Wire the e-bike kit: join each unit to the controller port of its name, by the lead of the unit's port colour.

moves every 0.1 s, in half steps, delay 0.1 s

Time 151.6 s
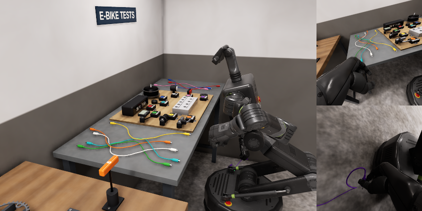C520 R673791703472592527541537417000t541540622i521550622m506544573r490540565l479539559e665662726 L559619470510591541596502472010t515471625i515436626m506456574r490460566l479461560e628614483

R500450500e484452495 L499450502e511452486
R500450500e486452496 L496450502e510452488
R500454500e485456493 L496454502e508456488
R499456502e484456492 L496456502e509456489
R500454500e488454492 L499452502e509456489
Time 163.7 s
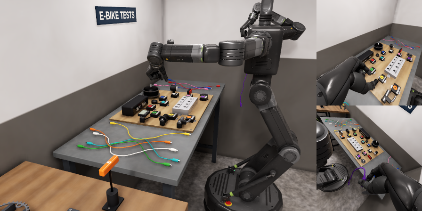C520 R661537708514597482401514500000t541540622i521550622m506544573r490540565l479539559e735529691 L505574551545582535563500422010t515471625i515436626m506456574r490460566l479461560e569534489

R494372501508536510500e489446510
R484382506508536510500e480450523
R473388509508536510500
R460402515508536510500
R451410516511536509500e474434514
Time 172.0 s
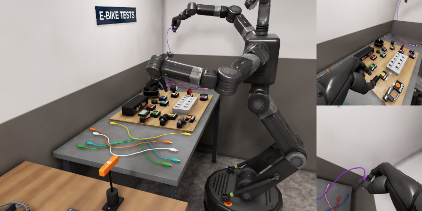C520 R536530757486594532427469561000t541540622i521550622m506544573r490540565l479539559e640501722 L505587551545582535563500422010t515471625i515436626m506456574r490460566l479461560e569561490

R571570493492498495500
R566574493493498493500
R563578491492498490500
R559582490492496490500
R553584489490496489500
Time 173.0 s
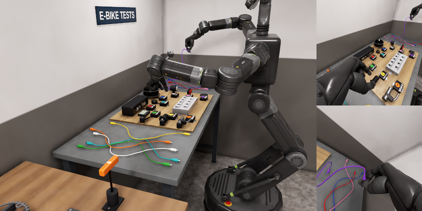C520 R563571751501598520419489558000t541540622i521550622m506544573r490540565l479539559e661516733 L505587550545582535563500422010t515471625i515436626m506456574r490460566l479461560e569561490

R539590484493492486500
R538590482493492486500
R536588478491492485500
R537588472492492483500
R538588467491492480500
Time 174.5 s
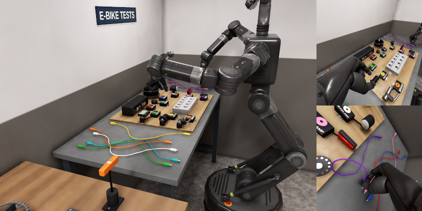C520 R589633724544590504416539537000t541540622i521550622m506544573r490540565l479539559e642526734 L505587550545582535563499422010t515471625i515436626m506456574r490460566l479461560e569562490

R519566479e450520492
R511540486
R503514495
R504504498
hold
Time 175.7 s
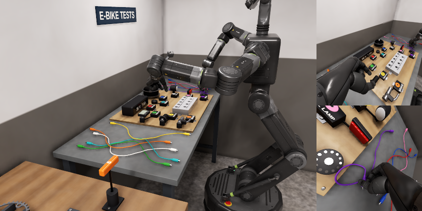C520 R591643721545589503416541537000t541540622i521550622m506544573r490540565l479539559e636529733 L505587550545582535563500422010t515471625i515436626m506456574r490460566l479461560e569561490

hold
R508488503
R516478505
R528474508
R537482512
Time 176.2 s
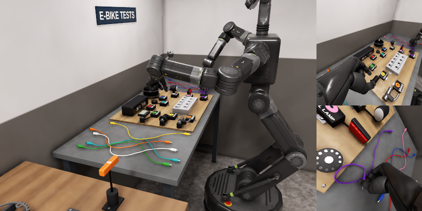C520 R593640721545589503416540537000t541540622i521550622m506544573r490540565l479539559e640528734 L505587550545582535563499422010t515471625i515436626m506456574r490460566l479461560e569561490

R545498512500498500500
R543510511
R531518508
R517518506
R508514503
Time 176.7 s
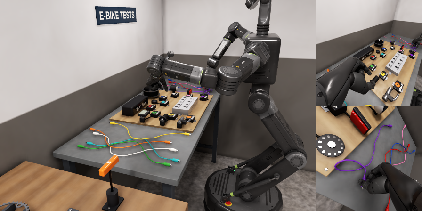C520 R601642724545589504416540536000t541540622i521550622m506544573r490540565l479539559e647530736 L505587550545582535563500422010t515471625i515436626m506456574r490460566l479461560e569561490

hold
hold
R502498501
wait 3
Rt506496498i500503500
Rt506497497i499503500
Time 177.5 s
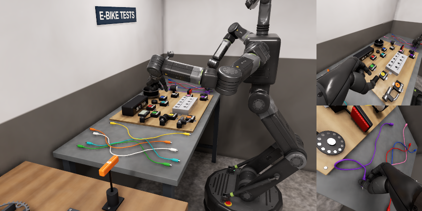C520 R602643724545589504416540536000t541539622i521550623m506544573r490540565l479539559e648530736 L505587550545582535563500422010t515471625i515436626m506456574r490460566l479461560e569561490

Rt506498497i499503500
Rt502494499i500503500
Rt496491503i500505502
Ri500506502
Ri500506502
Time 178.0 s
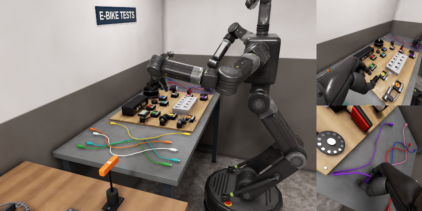C520 R602643724545589504416540536004t545531621i521556623m506544573r490540565l479539559e648530736 L505587550545582535563500422010t515471625i515436626m506456574r490460566l479461560e569561490

Rt497498501
Rt497499501i501506502
Rt496500501i501506502
Rt496500501
Ri501506502
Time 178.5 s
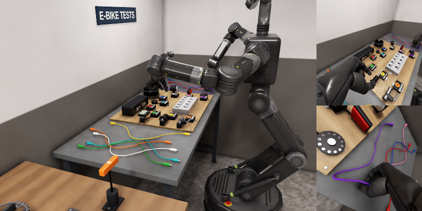C520 R602643724545589504416540536008t539528623i521558624m506544573r490540565l479539559e648530736 L505587550545582535563500422010t515471625i515436626m506456574r490460566l479461560e569561490

hold
hold
hold
Ri500506502
R499500502i499506502
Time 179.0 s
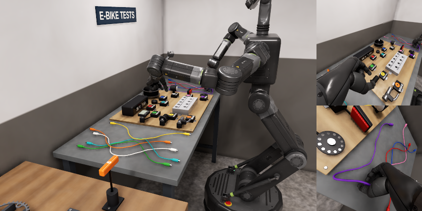C520 R602643724545589504416540536008t537528624i521558624m506544573r490540565l479539559e648530736 L505587550545582535563500422010t515471625i515436626m506456574r490460566l479461560e569561490

R492498505
R482494510i499505501
R463494517
R450492522i501503500
R452480524i501503500
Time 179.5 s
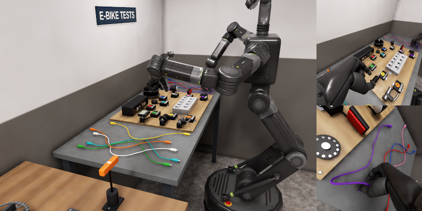C520 R596642726545589504416541536011t537528624i520563625m506544573r490540565l479539559e643528735 L505587550545582535563500422010t515471625i515436626m506456574r490460566l479461560e569561490

R463462521
R480446516
R494436510
R500432507501500503500t499500500
R501430506501500506500
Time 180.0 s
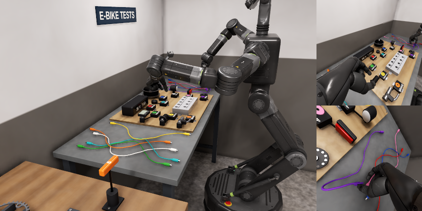C520 R590629730544590504416540536012t537528624i521565625m506544573r490540565l479539559e645522734 L505587550545582535563500422010t515471625i515436626m506456574r490460566l479461560e569561490

R504432505503500509500
R507430504506500513500
R507430504507500514500
R507430504507500514500
R507432504506500516500
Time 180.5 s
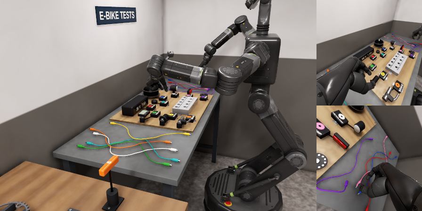C520 R591613731534594508412529538012t536528624i521565625m506544573r490540565l479539559e660517733 L505587550545582535563500422010t515471625i515436626m506456574r490460566l479461560e569561490

R508434503508500517500
R506442502506500516500
R503454502505500510500
R503472502
R502488501502500501500
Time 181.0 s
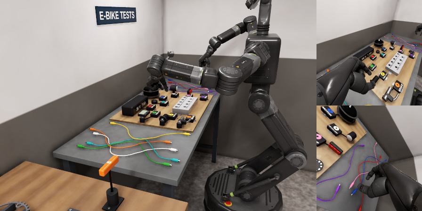C520 R592601732524596513409517539012t536528624i521565625m506544573r490540565l479539559e673518733 L505586550545582535563500422010t515471625i515436626m506456574r490460566l479461560e569561490

hold
hold
hold
hold
R501494503 L500494500
R501480503e504490500 L502480501e497508508
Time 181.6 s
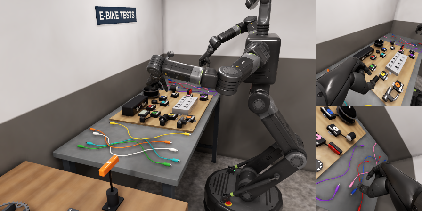C520 R592600732524596513409517538012t536528624i521565625m506544573r490540565l479539559e673518733 L505586550545582535563500422010t515471625i515436626m506456574r490460566l479461560e569561490

R500462500e508480503 L502460501e495506516
R500448500e508470503 L502448501e494500520
R502448501e506466502 L500448500e491492521
R502454501e503466502 L500456500e493494522
R500470500e498466503 L500470500e496494521
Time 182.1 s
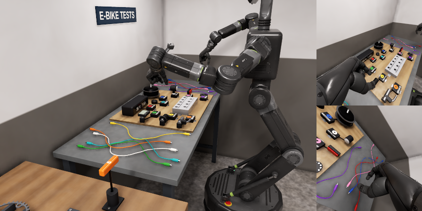C520 R592589732524596513409517539012t536528624i521565625m506544573r490540565l479539559e675511733 L505576550544582536563500422010t515471625i515436626m506456574r490460566l479461560e568561494

Le496504517
hold
hold
hold
hold
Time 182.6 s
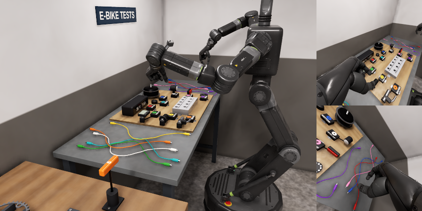C520 R591588732524596513409517539012t536528624i521565625m506544573r490540565l479539559e674509733 L505574550545582535563500422010t515471625i515436626m506456574r490460566l479461560e567562496

L502496501
R501498503
R503498507
R506498513
R510500521497500501500
R512502529497498501500
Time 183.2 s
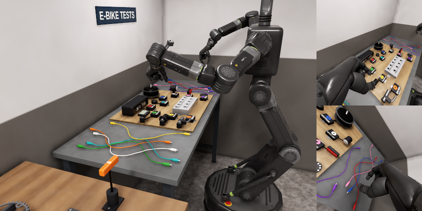C520 R592588733524596513409517538012t536528624i521565625m506544573r490540565l479539559e676510734 L505574550545582535563500422010t515471625i515436626m506456574r490460566l479461560e567562496

R513506535494496501500e529526502
R516510539494496501500e528528501
R516514539493494503500e528536501
R513520539493490503500e529546502
R509524537492488505500e527554503
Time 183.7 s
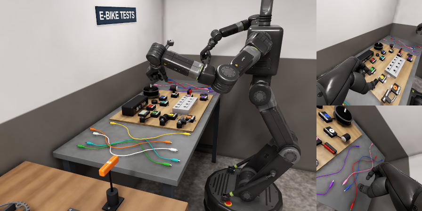C520 R595591742522597509408518534012t536528624i521565625m506544573r490540565l479539559e684519734 L505574550545582535563500422010t515471625i515436626m506456574r490460566l479461560e567562496

R506530532492484505500e524562504
R495536526491480506500e514566504
R485542519492476509500e504570505
R475546510492472509500e494576506
R461544501495468511500e484570506
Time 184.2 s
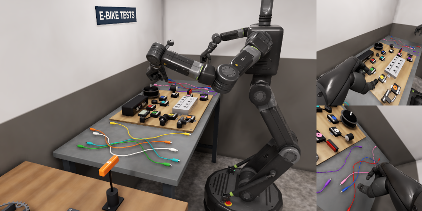C520 R594600748516599505403515518012t536528624i521565625m506544573r490540565l479539559e686535735 L505574551544582535563500422010t515471625i515436626m506456574r490460566l479461560e567562496

R448544493497464512500e467566507
R435540487500460514500e458560506
R426536478502458516500e446558506
R419528474505456515500e440550504
R412520470509456515500e431540503
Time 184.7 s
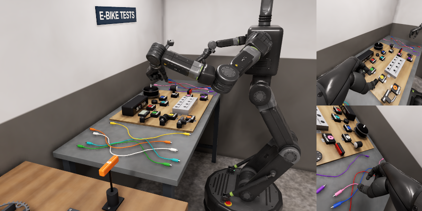C520 R579610745503600506401504486012t536528624i521565625m506544573r490540565l479539559e675550736 L505574551544582535563500422010t515471625i515436626m506456574r490460566l479461560e567562496

R411510469514456516500e427528503
R409502468515456517500e425516502
R412496470516458515500e426510500
R417488470519462515500e429500499
R424484475520464513500e435492498
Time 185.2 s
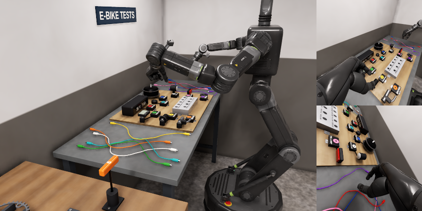C520 R555611738486597517414496449012t536528624i521565625m506544573r490540565l479539559e657554737 L505574551545582535563499422010t515471625i515436626m506456574r490460566l479461560e567561496

R431480477520468513500e440488497
R441478481518472512500e450484496
R450478485517476511500e457486496
R460478491516482508500e464486496
R471482493513486506500e472492496
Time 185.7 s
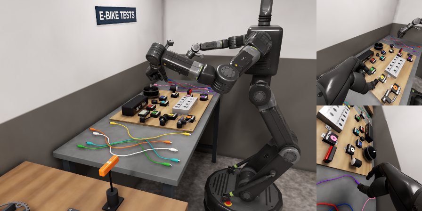C520 R540607734473593526427498431012t536528624i521565625m506544573r490540565l479539559e645551736 L505574551545582535563499422010t515471625i515436626m506456574r490460566l479461560e567562496

R482488495507490504500e485490497
R492494497503494502500
hold
hold
hold
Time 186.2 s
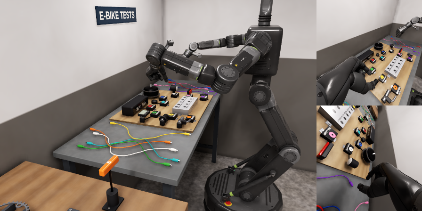C520 R537605734469591529432500427012t536528624i521565625m506544573r490540565l479539559e642549736 L505574550545582535563499422010t515471625i515436626m506456574r490460566l479461560e567561496

hold
hold
R503498499
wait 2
R493518503504496505500t479501500i494500500m500500502r500500501l500500501
R482542505508492510500t480505499i495500499m500500501l500500501
R471570508510488514500t484501500i496502500m500500501
R465584511514486516500t495501500i499500500
R462594511514484519500t499505499i500494499m500500499r500500498l500500498
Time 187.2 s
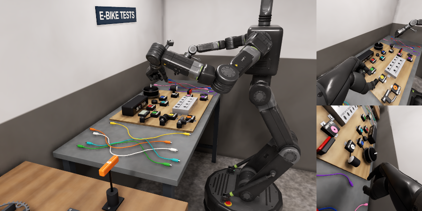C520 R532614735462587531436500423010t516530624i516566625m506544574r490540566l479539560e638557733 L505574550545582535563499422010t515471625i515436626m506456574r490460566l479461560e567561496

R462590511514484519500t500512497i501488497m500500497r500500497
R470572509511486516500t500499500i500501500m500500501r500500501l501500500
R478552508510490514500t500494502i499505502r500500502l500500501
R490526505m500500502
Rt500496501
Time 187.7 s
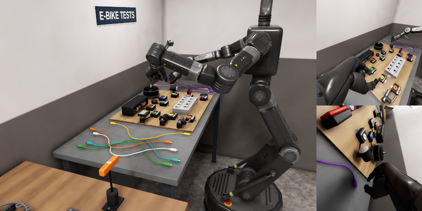C520 R524632737448578534445500417008t515531624i516564625m506544574r490540566l479539559e632570725 L505574550545582535563499422010t515471625i515436626m506456574r490460566l479461560e567561496

hold
R503498499
hold
hold
R503518499507502514500
R504540498515504529500
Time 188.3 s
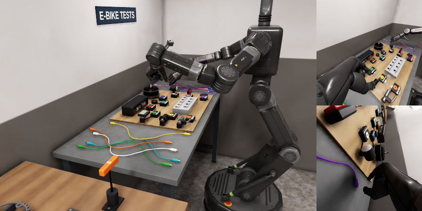C520 R523635737444574537444499417010t515529625i515565626m506544574r490540566l478539559e632571725 L505574550545582535563499422010t515471625i515436626m506456574r490460566l479461560e567561496

R507556497519506536500
R507552500521508535500
R506542502515506521500
R506528502
R501508503
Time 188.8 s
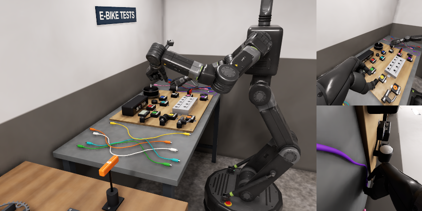C520 R524644737433558547441498419010t515529625i515565626m506544574r490540566l478539559e638586717 L505574550545582535563500422010t515471625i515436626m506456574r490460566l479461560e567561496

R502502501
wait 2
Rt501506500i501493500
hold
Rt501506500i501492500
Rt501505500i501492499
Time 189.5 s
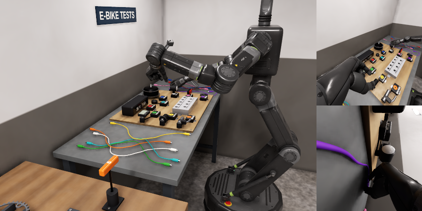C520 R524644737433558547441498419004t515533625i516561626m506544574r490540566l478539559e638587717 L505574550545582535563500422010t515471625i515436626m506456574r490460566l479461560e567561496

R502500501t501506498i501491497
Rt502518493i503481492m500500497r500500498l501500498
Rt503528487i505472486r500500497
Rt504532485i506471485m500500497r500500497l501501497
Ri506471485m500500497r500500497
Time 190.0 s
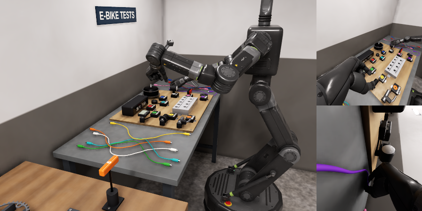C520 R524644737433558547441498419000t514536624i516557625m506544572r490540564l479539558e638587717 L505574550545582535563500422010t515471625i515436626m506456574r490460566l479461560e567561496

Rt505530486m500500497r500500497l501500498
Rt504523491i504477490m500500497r500500497l500500498
Rt505524490i505476489m500500497r500500497l500500498
Rt505527488i505473487m500500497r500500497l500500498
Rt505530486i505471485m500500497r500501497l500501498
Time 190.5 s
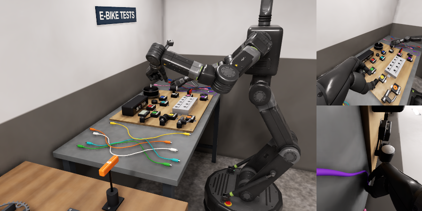C520 R524644737433558547441498419000t514536624i516557625m506544567r490540560l479540554e638587717 L505574550545582535563500422010t515471625i515436626m506456574r490460566l479461560e567561496

R502498501t505527488i505473487m500500497l500501498
Rt506530486i506471485m500500497l500501498
Rm500501498r500501499
Rm500501498l500501499
Rt504523490i504478490r499501499
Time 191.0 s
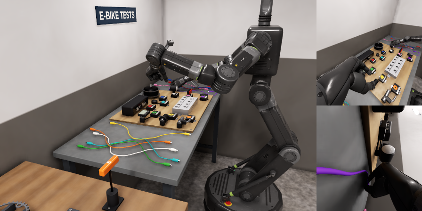C520 R524644737433558547441498419000t514536624i516557625m506545563r490541557l478541551e638587717 L505574550545582535563500422010t515471625i515436626m506456574r490460566l479461560e567561496

R502494501t504515495i503486495r499501499l500501499e501494506
R502476501t504514495i502486495e507480519
R502452501t504517494i502483493r500502499e512462534
R498416503t502515495i501486495e514434552
R496390502498502499500t502515495r500501500
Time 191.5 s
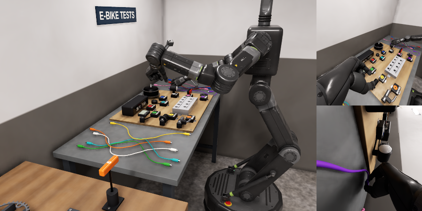C520 R524637738433558547441498419002t515535624i516557626m506545562r490543555l478542550e640580722 L505574551545582535563499422010t515471625i515436626m506456574r490460566l479461560e567561496

R493368503497504498500
R492358502494508494500
R491362503491510492500t503517494i503485494e485358542
R492370505490514489500t502515495i502486495e483376527
R492372505487520487500
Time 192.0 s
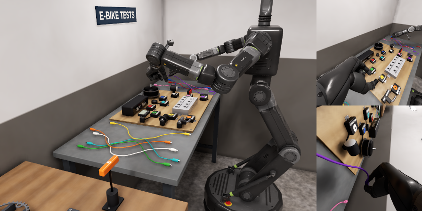C520 R521608739438562548437498422001t515535624i516557626m506545562r490543556l478542550e638549735 L505574550545582535563499422010t515471625i515436626m506456574r490460566l479461560e567561496

R490362505483526482500
R488350507480530480500
R487344506475532479500e468428491 Le500500500
R501354503471536479500e472424489
R519370496467542477500e479432489
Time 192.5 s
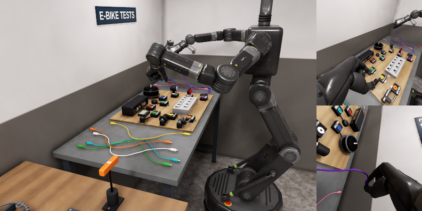C520 R519575740460577549421498439002t515535624i516557626m506545562r490543556l478542550e634531734 L505574551545582535563499422010t515471625i515436626m506456574r490460566l479461560e567561496

R550404489465546477500e505446496
R578446482461546480500t502517494i503485494
R607494478460544484500t502515495i502486495
R623526475463540488500t502518494i503483494
R628550471466538490500t503521492i504481492
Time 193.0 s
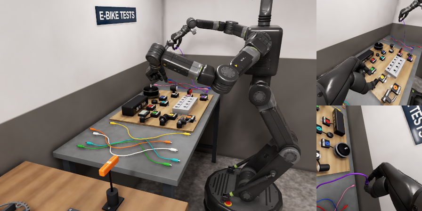C520 R537560735489594532404498472002t515535624i516557626m506545562r490543556l478542550e644525737 L505574550545582535563500422010t515471625i515436626m506456574r490460566l479461560e567562496

R629562469467536493500t503524490i504478490
R625568461466536494500t504527489i503475488e615530510
R621570452463536498500t507529487i500473486e612526500
R606570435462538499500t510530486i503472485
R592574416461540501500i506473486
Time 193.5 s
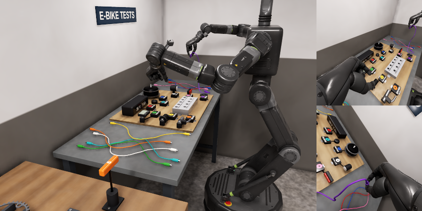C520 R566576725498600506400498503000t511536624i516556625m506545562r490543556l478542550e671532738 L505574551545582535563499422010t515471625i515436626m506456574r490460566l479461560e567561496

R567574400460540503500t511528488i505476489
R540570386462538507500t511524490i504478490
R517566378464536508500t510517494i502486495r500500499
R505568370466536509500t508515495i502488496
R500580381469534511500t504516495
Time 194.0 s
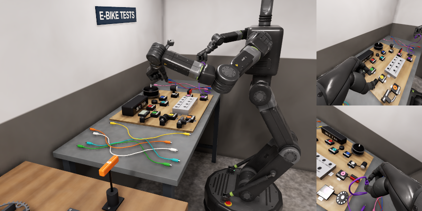C520 R578593698491597477406499534001t518535624i516557626m506545562r490543555l478542550e674537738 L505574550544582535563500422010t515471625i515436626m506456574r490460566l479461560e567561496

R501596396471534512500t500515495
R503606418474530514500e429558499
R504608443480524513500
R502590468485518512500t500518493i503483493r500500501
R502568482490512508500t500516494i503485494
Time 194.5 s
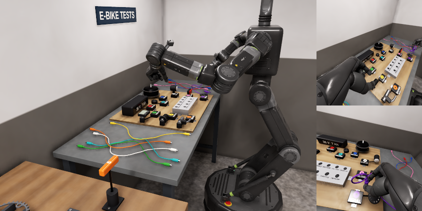C520 R578617677475589462417500555001t518535624i516558626m506545562r490543555l478542550e659550738 L505574550545582535563500422010t515471625i515436626m506456574r490460566l479461560e567561496

R503540492495508504500
Rt499514495i502486495
hold
hold
hold
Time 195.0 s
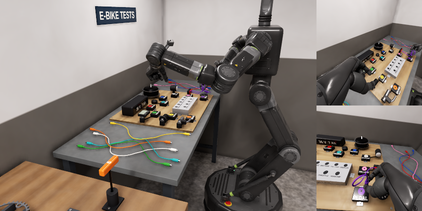C520 R578624675471587460420500559001t517535624i516558626m506545562r490543556l478542550e658554737 L505574550545582535563500422010t515471625i515436626m506456574r490460566l479461560e567561496

hold
R500500500
R500502500499500502500
R502508494496502507500
R503516488493502515500
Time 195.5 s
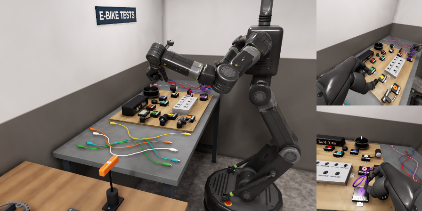C520 R578625674469586460420499560001t516535624i516558626m506545562r490543556l478542550e658555737 L505574550545582535563500422010t515471625i515436626m506456574r490460566l479461560e567561496

R504522483493502519500
R505522482493502519500
R503520488494502513500
R502518494
R500514500
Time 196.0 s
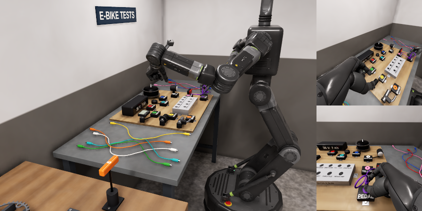C520 R578630671459580456421493561001t516535624i516558626m506545562r490543556l478542550e659561735 L505574550545582535563500422010t515471625i515436626m506456574r490460566l479461560e567561496

R502510501t500514495
R502508501
R502506501
R503504499e493498500
R506504499t500518493i503483493
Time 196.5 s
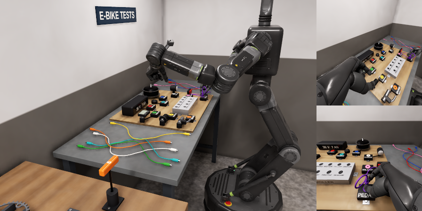C520 R578631671459580456421493561001t516535624i516558626m506545562r490543556l478542550e658562734 L505574550545582535563500422010t515471625i515436626m506456574r490460566l479461560e567561496

Rt501521492i504480492
Rt501523491i504477490
Rt502526489i504474488
Rt502529487i501472486
Rt504530486i503471485
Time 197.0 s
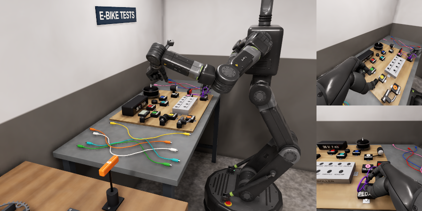C520 R578631670459580456421493561000t514536624i516557626m506545562r490543556l478542550e658562734 L505574550545582535563500422010t515471625i515436626m506456574r490460566l479461560e567561496

hold
Ri505471485
R502504501
R502508501
R503514502
